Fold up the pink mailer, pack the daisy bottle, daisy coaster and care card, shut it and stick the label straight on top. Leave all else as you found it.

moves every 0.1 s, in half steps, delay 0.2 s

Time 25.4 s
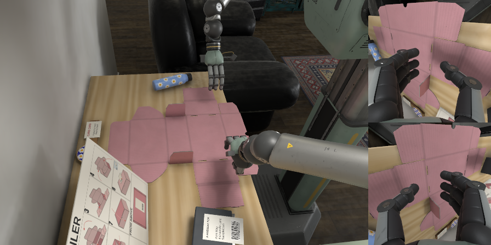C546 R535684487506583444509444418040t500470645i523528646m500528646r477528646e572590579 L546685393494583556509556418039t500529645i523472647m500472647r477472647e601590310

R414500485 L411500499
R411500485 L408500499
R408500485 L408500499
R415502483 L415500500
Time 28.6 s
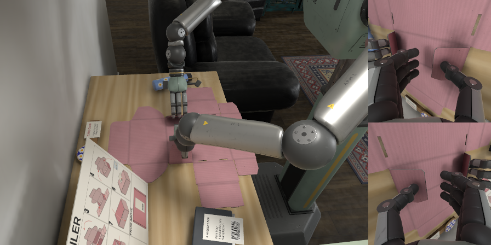C546 R500696456506583444509444418040t500470645i523528646m500528646r477528646e545604543 L506697416494583555509556417040t500530645i523472647m500472647r477472647e567605340

R503524486 L501526516
R503528492 L501528510t500500501
R503518497 L501518504
hold
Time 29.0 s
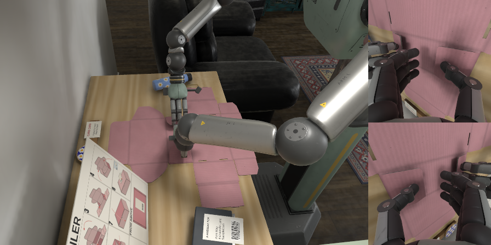C546 R500701451506583444509444418040t500470645i523528646m500528646r477528646e545607538 L505702421494583555509556418039t500530645i523472647m500472647r477472647e566608345

Lt500504501
Rt500497501 Lt500505502
R503502497t500496502 L504502504t500506502
R503484506t500495502 L503484497t500507502
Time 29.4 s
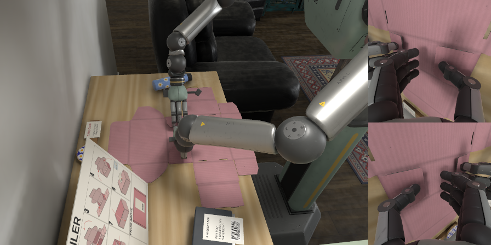C546 R500702451505583445509445417037t500473644i523528646m500528646r477528646e545608537 L505704420494583555509555417036t500526644i523472647m500472647r477472647e565608346

R501464516t500495502 L506466486
R499456530t500496501 L506456472t500505501
R499460538 L508460460
R499472544t500499500 L507472456t500501500
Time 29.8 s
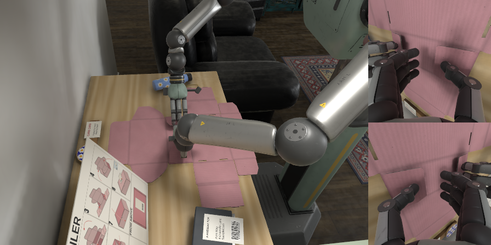C546 R500699453506583445508444417040t500470645i523528646m500528646r477528646e545607540 L505700419494583555509556417041t500531646i523472647m500472647r477472647e566607343

R497484545t500501499 L506484455t500498499
R499494541t500502499 L506494460t500497499
R504500538 L511500463t500497499
R541500541 L548500469e531490463
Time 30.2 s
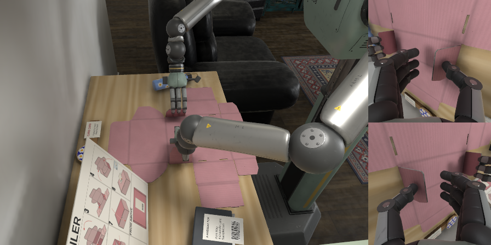C546 R499693462506583445509444417042t500468646i523528646m500528646r477528646e547603547 L507694410494583555509556418042t500533646i523472647m500472647r477472647e570603336

R581496544e544490566 L589496473
R600492547e555484575 L610494474
R603492547 L610492474
R600496547 L605494474
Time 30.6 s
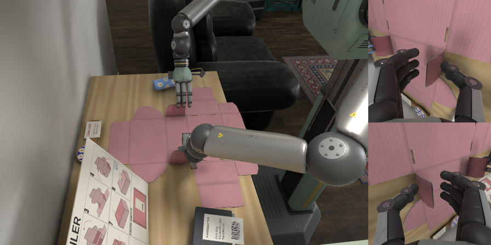C546 R505693470506583445509444417040t500470645i523528646m500528646r477528646e553601558 L513694404494583555509556417040t500530645i523472647m500472647r477472647e578601327

R595496547 L602498474
R596496548 L605498474
R596498545 L605498474
R595506541 L602506477
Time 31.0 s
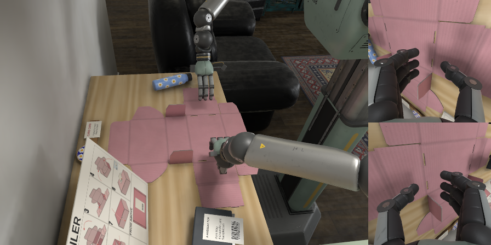C546 R530692482506583445509444417040t500470645i523528646m500528646r477528646e567597573 L540693397494583555509556417040t500530645i523472647m500472647r477472647e595597315

R586518535 L592518484
R559540517 L562540497
R534556503 L534556506e499522510
R514540497 L513540504
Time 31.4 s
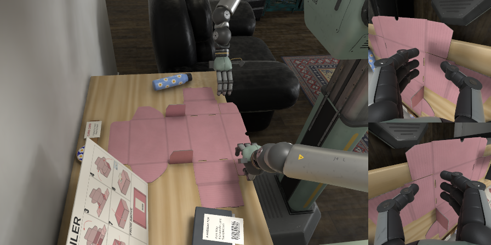C546 R550694491506583445509444417040t500470645i523528646m500528646r477528646e580591582 L562695393494583555509555417040t500530645i523472647m500472647r477472647e609592309

R504514499
L504500501
hold
hold
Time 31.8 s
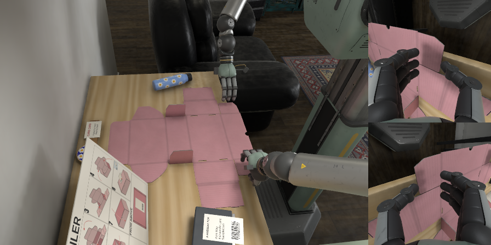C546 R554702491506583444509444418040t500470645i523528646m500528646r477528646e581595581 L566703393494583555509556417040t500530645i523472647m500472647r477472647e609595310

hold
R500508494 L499510504
R500518486 L499518513
R503514480 L500512520
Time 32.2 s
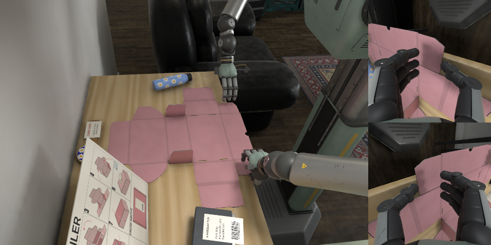C546 R555702491506583445509444417040t500470645i523528646m500528646r477528646e581595581 L567703394494583555509556417040t500530645i523472647m500472647r477472647e609595310

R504502476 L499502521
R504498484 L501498516
L501500510
Rt500503500
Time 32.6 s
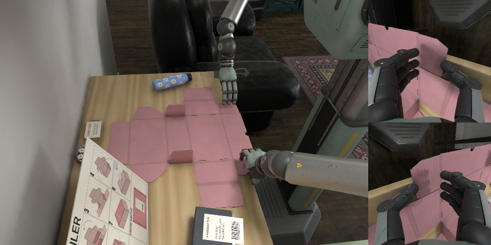C546 R554704488506583445509445417041t500469645i523528646m500528646r477528646e579598579 L566705397494583555509555417040t500530645i523472647m500472647r477472647e608598312

L501502507
R504498493 L501500507t500497500
R504492493t500504500 L501492507
R503484492t500505500 L501484507
R501470490e494484506 L501470510t500495500
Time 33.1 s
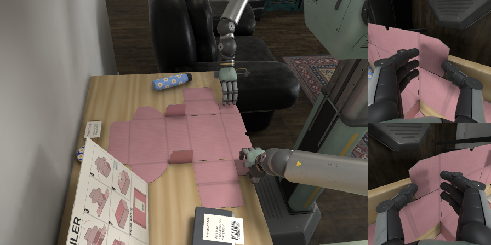C546 R555704487506584446509445417042t500468645i523528646m500528646r477528646e579598579 L566705397494584554509554417041t500532645i523472647m500472647r477472647e608598312

R503460486t500507499 L501460516503500500500t500494500
R503458480t500508499 L501460521t500493499
R503460475t500509499 L500462525t500491499
R504464467t500510498 L499464533t500490499
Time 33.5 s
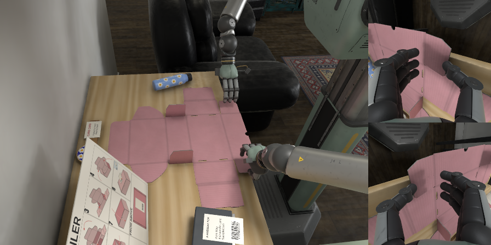C546 R555699486506584446509445417044t500466646i523528646m500528646r477528646e579595580 L566700398494584554509555417044t500534646i523472647m500472647r477472647e608596311

R506470463t500511498 L499468538t500489498
R506476458 L499476544t500489498
R506482463t500509499 L499484538t500490498
R500488503 L501490499
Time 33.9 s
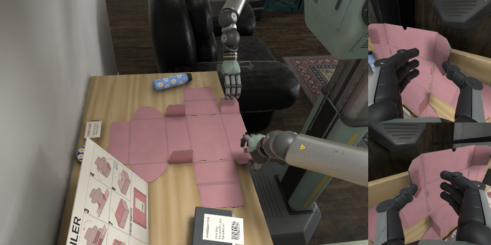C546 R555692482506584446509446416042t500468645i523528646m500528646r477528646e578594580 L565693402494584554509554416043t500533646i523472647m500472647r477472647e607594310

R496498550t500501501 L507498453t500499501
R496528566t500495501 L511528435t500504501
R499560561t500493501 L511560441t500506501
R500564531 L506566469t500506501
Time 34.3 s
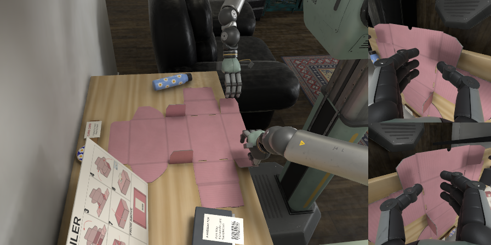C546 R555689482506583445509445417033t500478644i523528646m500528646r477528646e579592581 L565689402494583555509555417033t500523644i523472647m500472647r477472647e608592309

R500552497 L499552501
R503530472 L497528528
R504504459 L497504542e477520514
R507476459 L499478541
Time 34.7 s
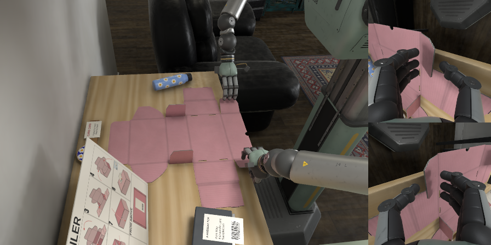C546 R555700490506583444509444418038t500472645i523528646m500528646r477528646e580595580 L567701394494583556509556418038t500528645i523472647m500472647r477472647e610596311

R507460465 L499460535
R506458463 L500458537
R506464458e480502489 L499464541
R506476449e475512480 L494476551
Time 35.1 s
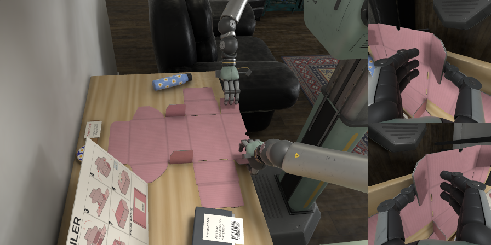C546 R555698481506583445509444417040t500470645i523528646m500528646r477528646e578598578 L565699403494583555509556417039t500529645i523472647m500472647r477472647e606598312

R507488442 L493488558
R510502439 L496502561
R508514441 L497516559
R508528449 L497528554
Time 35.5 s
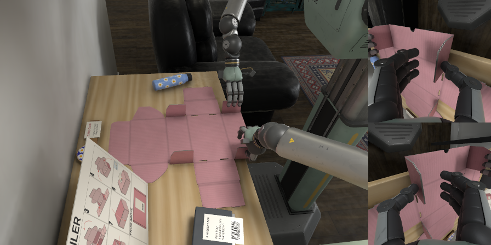C546 R557693470506583445509444417040t500470645i523528646m500528646r477528646e573600574 L564694414494583555509556417040t500530645i523472647m500472647r477472647e602601315

R507538459 L497536542
R504538473 L499538527
R503532486t500501500 L501534513
R503518497 L501518504t500499500
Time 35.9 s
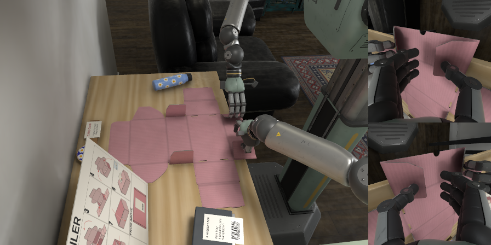C546 R558699459506583445509444417040t500470645i523528646m500528646r477528646e570609566 L563699426494583555509556417040t500530645i523472647m500472647r477472647e596610323

R503506500 L503506500
hold
Lt500503501
R503498500t500498501 L501500501
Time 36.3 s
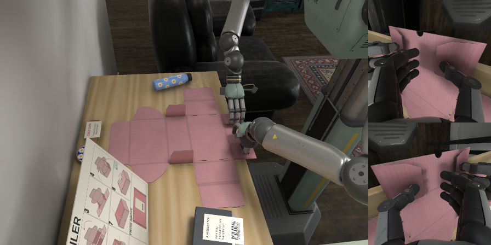C546 R558703457506583445509445417038t500472644i523528646m500528646r477528646e570612564 L563703427494583555509555417037t500527644i523472647m500472647r477472647e596612325

R501480507 L503482494t500504501
R500460517t500497501 L504462484t500504501
R499456530t500498501 L504456470t500504501e507464470
R499464538t500498501 L507464462e510460467
R496476544 L507474456
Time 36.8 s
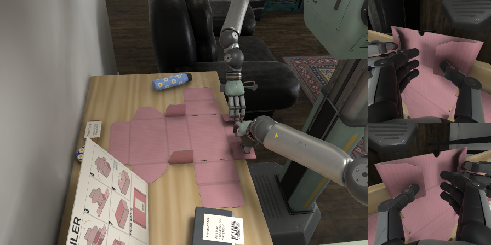C546 R558699459506583445509444417039t500471645i523528646m500528646r477528646e570609566 L563700425494583555509555417039t500529645i523472647m500472647r477472647e597610323

R496486547t500500499 L506484455t500499500
R499494541t500501499 L506494460
R497500540499500501500 L504500459
R487500558499500507500 L500500441500500506500
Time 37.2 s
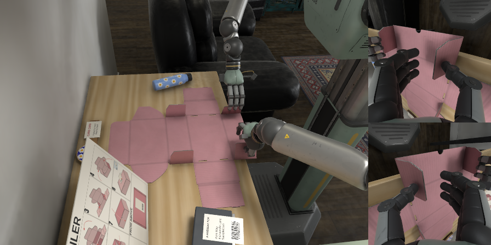C546 R557693468506583445509444417041t500469646i523528646m500528646r477528646e573602573 L564694416494583555509556417041t500531645i523472647m500472647r477472647e600602316

R476498581500500511500 L494498418499500513500
R476496589499500513500 L494498407499500516500
R476496589497500514500 L494496407500500514500
R473498589499500516500 L494496407499500513500
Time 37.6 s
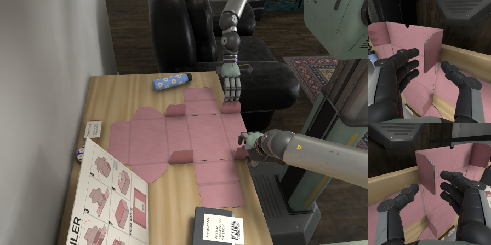C546 R553693481502583444511444418040t500470645i523528646m500528646r477528646e579595580 L563693403490583555507556417040t500530645i523472647m500472647r477472647e608595311

R472498591499500516500 L491498407497500514500
R473498589497500514500 L490498408499500516500
R472500588499500513500 L491500409500500514500
R473510578499500513500 L491510418499500513500
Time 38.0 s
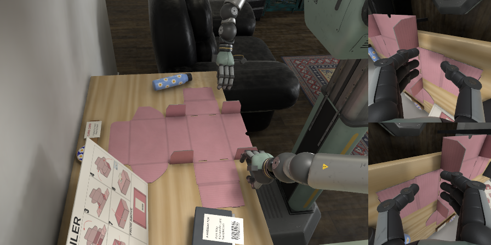C546 R547692501493582443518445419040t500470645i523528646m500528646r477528646e587584587 L562693382482582554501555416040t500530645i523472647m500472647r477472647e618584305

R475524562500500511500 L487524434499498510500
R479544533 L484544465499498507500
R483554506500502503500e476538484 L483552492
R492536494 L489536503
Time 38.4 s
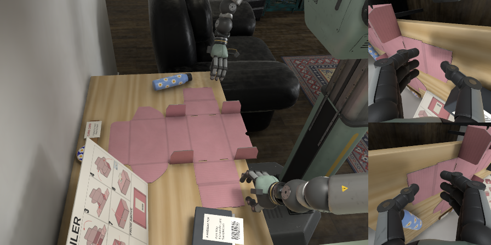C546 R541694518486580442523446419040t500470645i523528646m500528646r477528646e591579589 L559695364474581553496554416040t500530645i523472647m500472647r477472647e622579304

L499510501500500500500
hold
L506498500
hold
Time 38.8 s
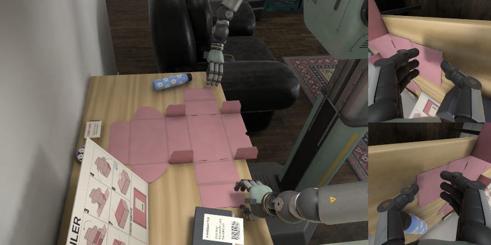C546 R538702519484580442523446419040t500470645i523528646m500528646r477528646e588584587 L556703363473580553495554416040t500530645i523472647m500472647r477472647e619585305

R500500500
R499506496 L500504503
R500516492500498500500 L500514508
R503516486 L501516516
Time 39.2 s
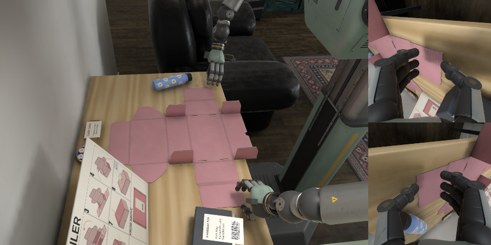C546 R538702519484580442523446419040t500470645i523528646m500528646r477528646e588584587 L557703363473580553495554416040t500530645i523472647m500472647r477472647e619585305

R504508479 L501508521
R506502480 L503502520
R506500483
Lt500498500
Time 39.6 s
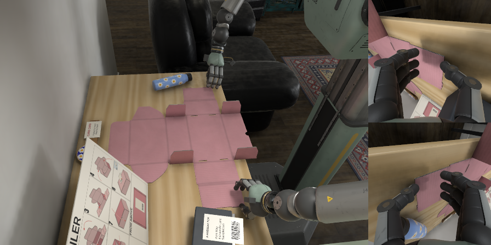C546 R538704516484581443524447419040t500470644i523528646m500528646r477528646e587586586 L556705365472581552495553416040t500530645i523472647m500472647r477472647e618587306

R503504489 L501504513
Rt500504500 Lt500497500
R503498489t500504501 L501498513t500496500
R504486487t500505501 L501486513
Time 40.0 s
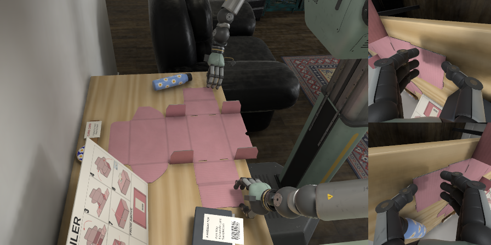C546 R538704516484581444524448418042t500468644i523528646m500528646r477528646e587586586 L556705366472581551495552415042t500532645i523472647m500472647r477472647e618587306

R504468484 L501468516t500494499
R504450482t500509499 L499450518
R504440473t500511499 L500442528t500491498
R506442463t500512498 L500444537t500489498
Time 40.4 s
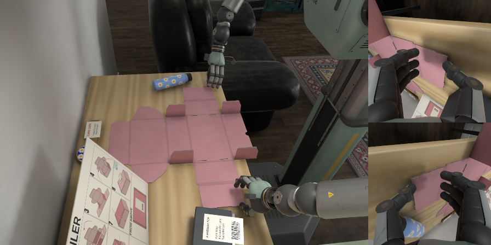C546 R538701515485581444523448418046t500464646i523528646m500528646r477528646e588585587 L556702366473581551496552415045t500535646i523472647m500472647r477472647e619585306

R507450453t500513498 L499448547t500488498
R507458445t500514497 L497456554t500487498
R508466438t500515497 L496468561t500487498
R510476431t500513498 L496478566
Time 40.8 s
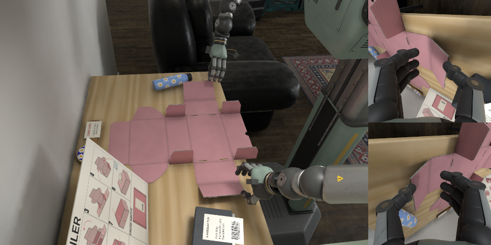C546 R539690511484581444523448418046t500465646i523528646m500528646r477528646e590578589 L556691370472581551496552415045t500535645i523472647m500472647r477472647e621579304

R501488465t500501500 Lt500500501
R500502517t500494501 L503500483t500505501
R500510551 L511510449t500506501
R499508564t500494501 L513508439t500505501
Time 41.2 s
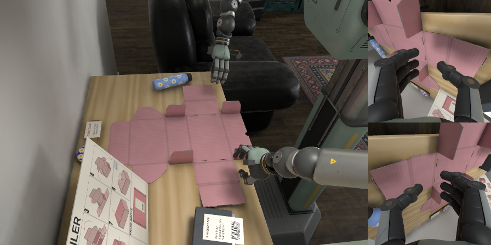C546 R540684499485581443524447419032t500478643i523528646m500528646r477528646e588580588 L554685382473581553495554416033t500523644i523472647m500472647r477472647e619581304

R496486535501500499500 L501486462499500499500
R496450484506502497500 L487450501494500494500
R494450438516502496500 L468444533490500487500t500501500e467500501
R490484408524502493500 L448470541483502480500
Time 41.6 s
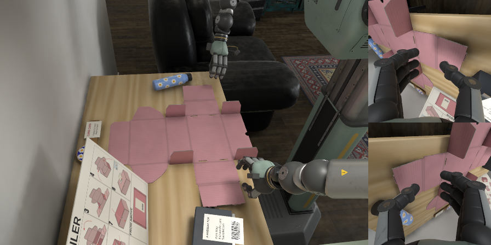C546 R539684509485581443523446419039t500471645i523528646m500528646r477528646e591576590 L556685372473581553495553416039t500529645i523472647m500472647r477472647e623576303

R484512394530504490500e394584439 L432494542480502475500
R483520393534504489500e373592410 L429504542477502472500
R483520393535502490500e364586381 L429504542475502472500
R486522393534504491500e366570354 L432504542476502473500
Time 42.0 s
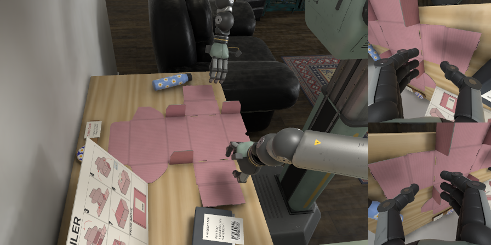C546 R537680491489589457519459411040t500471645i523528646m500528646r477528646e578586583 L545678380485589544502544410039t500530645i523472647m500472647r477472647e609582306

R489522390534504491500e361536330 L435504545476502473500
R491524393533504490500e370498313 L436506544476500473500e356496602
R490534402531504491500e395478316 L435506545476502473500e359470616
R491552424525502494500e432478339 L432506542476502473500e369462634
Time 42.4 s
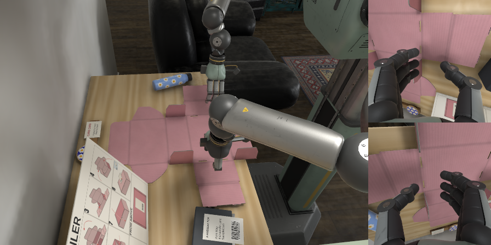C546 R533685468495598481514482403040t500471645i523528646m500528646r477528646e549600552 L530679389505596528508527404039t500530645i523472647m500472647r477472647e578592322

R496564451516502496500e473500388 L439510541477500475500e390466644
R501568479 L448518538480500480500e414474649
R506566497500500500500 L455528534483502483500e441490656
R506556503 L467542524490500490500e463508633
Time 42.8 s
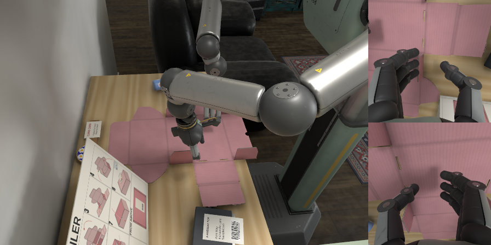C546 R530696451499600500511500401040t500471645i523528646m500528646r477528646e533597519 L515682397526596512512509401039t500530645i523472647m500472647r477472647e550584349

R503544500 L479558513496500496500e486520607
R501522499 L487566501e497532588
R501518499 L490562501e507540578
Rt500502500i500500501m500500501r500500501 L494538500e509530548
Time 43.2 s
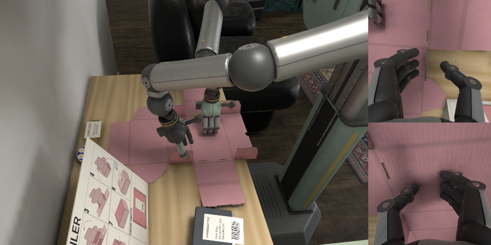C546 R531708451500600500511500401040t500470645i523528646m500528646r477528646e535603515 L508689403535594504512500401039t500530645i523472647m500472647r477472647e541585377

R501516501499500499500t500506499i500499500m500499500r500499500 L497512500
R501516501t500508499i500498500m500498500r500498500
L501498499499500501500
L501498499
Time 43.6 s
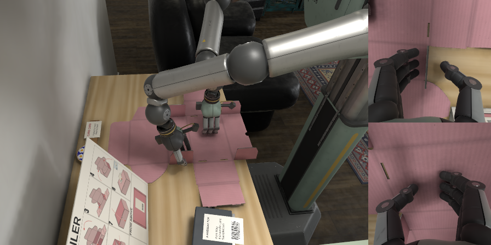C546 R531708450500600500511500401040t500469644i523526646m500526646r477526646e535603515 L506700403535594504511500401039t500530645i523472647m500472647r477472647e542590388

Rt500507499
L503492500
L508456494
L516420487501500501500
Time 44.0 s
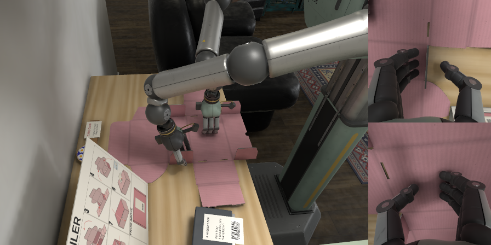C546 R531708450500600500511501401038t500470644i523526645m500526645r477526645e535603515 L506700403534594503511500401039t500530645i523472647m500472647r477472647e542590387

Rt500505500m500499501r500499501 L530420479506500506500
Ri500499501 L541438470511500511500e527470360
L551458463517500517500e555490349
L561476456520500523500e576494347
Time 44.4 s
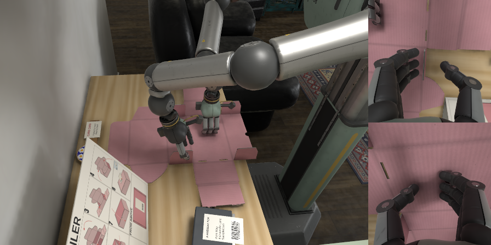C546 R531708450500600500511500401037t500471644i523526645m500526645r477526645e535603515 L509687401532595505511501401039t500530645i523472647m500472647r477472647e542580368

L568488455523500525500
Rt500503500i500501500m500501500r500501500 L572492456524500527500
L572494456524500527500
Rt500502501i500502501m500502501r500502501 L569494456524498527500
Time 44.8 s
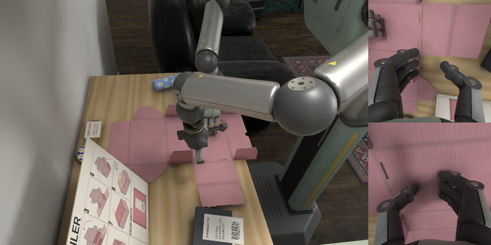C546 R531708450500600500511500401037t500471644i523525646m500525646r477525646e535603515 L521681391515597518510516402039t500530645i523472647m500472647r477472647e558578335

L568494455524498527500
Rt500502500m500501501r500501501 L569494453524500527500
L569494453524500527500
Rt500501500 L569496453524500527500
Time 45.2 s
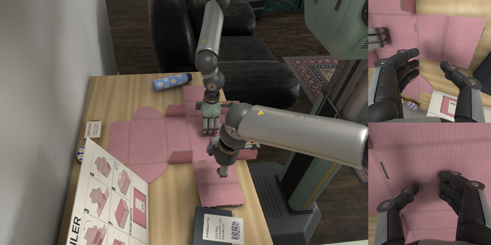C546 R530708450499600500511501401037t500471644i523525646m500526646r477526646e535603515 L536680382494594535505535406039t500530645i523472647m500472647r477472647e588577312

Rm500502501r500502501 L561512453521500524500
Ri500502501 L547540450517498520500
Rt500500501 L528562455510498513500
L511574463
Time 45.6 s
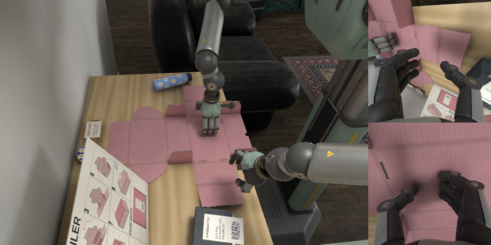C546 R530708450499600500511500401037t500471644i523525646m500525646r477525646e535603515 L549679372478585548497549413039t500530645i523472647m500472647r477472647e617572303

L500574477
L497570489e458536511
L497550497500500500500
L497520500
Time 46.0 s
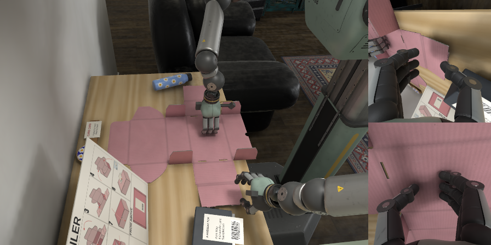C546 R530708450500600500511500401037t500471644i523525646m500525646r477525646e535603515 L555693363472580553494554416039t500530645i523472647m500472647r477472647e617577304

L501504501
hold
hold
L499498501
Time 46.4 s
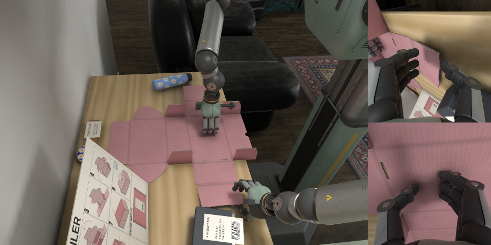C546 R530708450499600500511500401037t500471644i523525646m500526646r477525646e535603515 L554702362471580553494554416039t500530645i523472647m500472647r477472647e612580305

hold
L497498503
hold
hold
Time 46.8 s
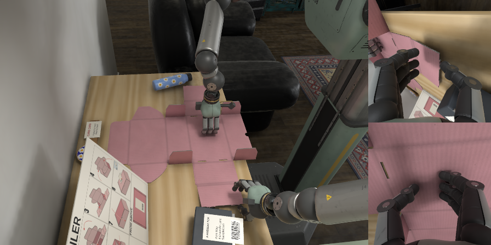C546 R530708450500600500511500401037t500471644i523525646m500526646r477526646e535603515 L554702362471580553494554416039t500530645i523472647m500472647r477472647e612580305

hold
L497500506
L494500508500502500500
L494500517
L497502523
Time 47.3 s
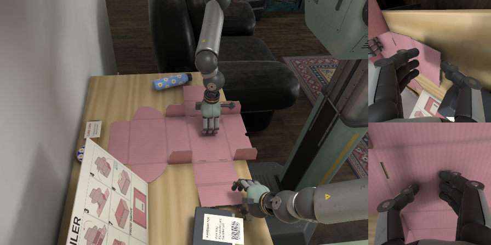C546 R530708450499600500511500401037t500471644i523525646m500526646r477526646e535603515 L553702362471580553494554416039t500530645i523472647m500472647r477472647e612580305

L500502517
L500498511
Lt500496499
Lt500494499
